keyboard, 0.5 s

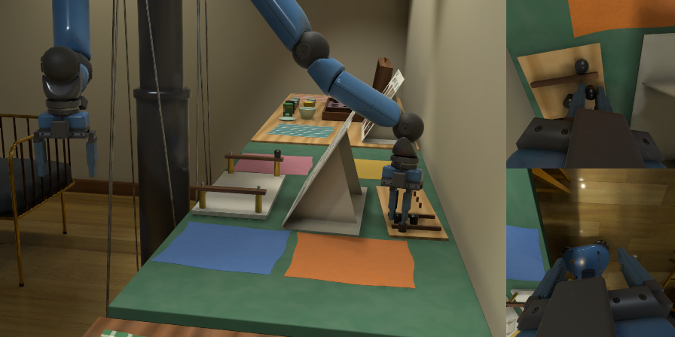R -391 346 1265, 0 100 0, -100 0 -5, 94. L 374 506 1462, -6 99 -12, -90 0 44, 21. Base. Camera 1338, 0 26 97, 100 -2 0

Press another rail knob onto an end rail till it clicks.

L> a1 r50 x21
